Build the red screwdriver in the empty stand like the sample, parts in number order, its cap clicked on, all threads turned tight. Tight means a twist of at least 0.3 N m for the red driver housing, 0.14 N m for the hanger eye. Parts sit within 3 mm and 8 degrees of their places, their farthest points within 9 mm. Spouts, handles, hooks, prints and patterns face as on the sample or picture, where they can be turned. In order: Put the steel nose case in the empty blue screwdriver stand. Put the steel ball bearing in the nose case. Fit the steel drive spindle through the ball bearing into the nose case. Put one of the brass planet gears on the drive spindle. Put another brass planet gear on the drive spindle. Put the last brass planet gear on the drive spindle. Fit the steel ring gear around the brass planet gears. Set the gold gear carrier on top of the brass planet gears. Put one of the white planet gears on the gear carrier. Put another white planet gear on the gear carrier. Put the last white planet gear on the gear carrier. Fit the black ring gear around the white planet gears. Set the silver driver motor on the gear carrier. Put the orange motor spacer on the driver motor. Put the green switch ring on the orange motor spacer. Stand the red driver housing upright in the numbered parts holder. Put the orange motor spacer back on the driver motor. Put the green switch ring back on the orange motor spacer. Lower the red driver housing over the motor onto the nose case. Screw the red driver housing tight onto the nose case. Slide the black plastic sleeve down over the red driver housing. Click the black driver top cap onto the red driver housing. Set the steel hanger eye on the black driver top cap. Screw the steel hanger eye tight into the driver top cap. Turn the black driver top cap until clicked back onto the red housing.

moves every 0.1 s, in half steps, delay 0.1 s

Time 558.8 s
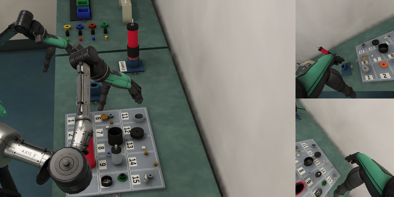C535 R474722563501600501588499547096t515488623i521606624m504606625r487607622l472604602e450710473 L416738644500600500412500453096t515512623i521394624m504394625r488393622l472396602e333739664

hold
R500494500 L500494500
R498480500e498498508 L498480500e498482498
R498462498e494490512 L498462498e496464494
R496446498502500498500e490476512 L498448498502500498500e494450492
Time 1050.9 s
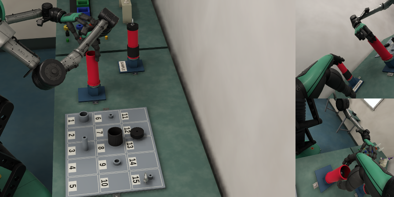C535 R441751685500600500431500572054t514512624i524581626m507581626r490540565l479539560e413724605 L428759745564571469436571530096t515512623i521394624m504394625r488393622l472396602e313734727

R500500500500506500500t501505500i500495500m500494500
R500500500500514500500
R500500500500522500500t500505500i500495500m500494500
R500500500500528500500t500504500i500495500
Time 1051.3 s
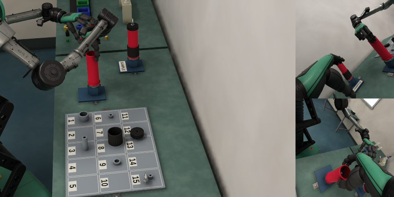C535 R441751685500600500434500575046t515516625i524577626m507576626r490540565l479539560e413724604 L428759745564571469436571530096t515512623i521394624m504394625r488393622l472396602e313734727

R500500500500540500500t500507499i499496499m500496499
R500500500500554500500t502523495i499489498m499488496r500501498l500501498e471520471
R498500500500576500500t504536488i498483495m499481493r500500497l501500497
R498498502500594498500t504532490i498485496m499484494r500500497l501500497
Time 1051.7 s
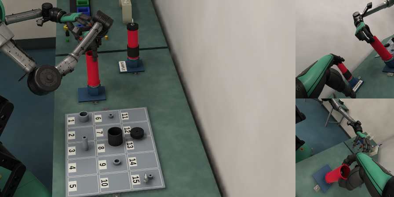C535 R441751685500600500457500590040t514519624i524574625m506574625r490540565l479539559e409727600 L428759745564571469436571530096t515512623i521394624m504394625r488393622l472396602e313734727

R498498502500604498500t504529492i498485497m500484495r500500497l501500497e445532470
R498498502500604498500t503524494i498488498m500486496r500500497
R498498502500606498500t503519496i499490498m500489497r500500497l500500498
R500498504500606498500t502514498i499493499m500491498r500500497l500500498e451536530
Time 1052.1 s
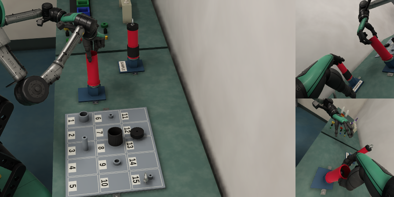C535 R441751685500600500525500597039t514519624i524573625m506573625r490540561l479539555e398733594 L428759745564571469436571530096t515512623i521394624m504394625r488393622l472396602e313734727

R500498504500606500500t502510498i499495499m500493498l500500498
R500498502500606500500t502508499i499496500m500495499r500501498l500501498
R500498502498606498500t502507499i499498500m500496499
R498498502498606498500t503509499i499497499m500495499r499502499l500501499
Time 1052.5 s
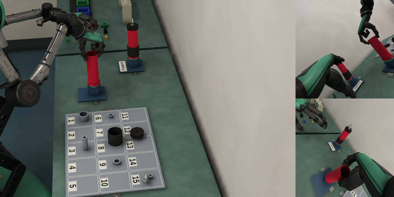C535 R441751685499600501584500554041t514517624i524573625m506573625r491540558l479540553e389740602 L428759745564571469436571530096t515512623i521394624m504394625r488393622l472396602e313734727

R498498502498606498500i499496499
R498498502498604500500t502511498l500501499
R500498502498594500500t502513498i499494499m500493498r500501499e478494601
R500496502498582500500t502514498m500492498e450492610
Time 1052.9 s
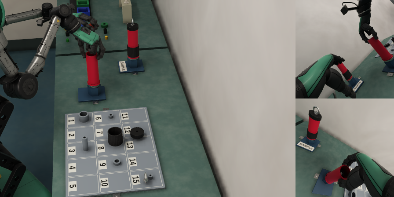C535 R441751685500600501599500483041t515517624i524573625m506573626r490542557l478541552e384743620 L428759745564571469436571530096t515512623i521394624m504394625r488393622l472396602e313734727

R498496502498560500500t503515498i499493499e444490596
R496498502498538500500i499494499e458488566
Rt503514498m500493498
R498498502498504500500t502512498i499494499
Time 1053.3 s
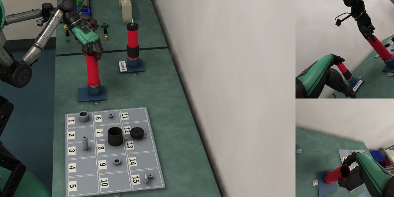C535 R441751685500600501582501442040t515518624i524573625m506573626r490543556l478542551e374741637 L428759745564571469436571530096t515512623i521394624m504394625r488393622l472396602e313734727

Rt502511498i499495499m500494498
Rt501510498
Ri500496499
Ri500495499
R500498500500498500500t501505499i500497499m500497499
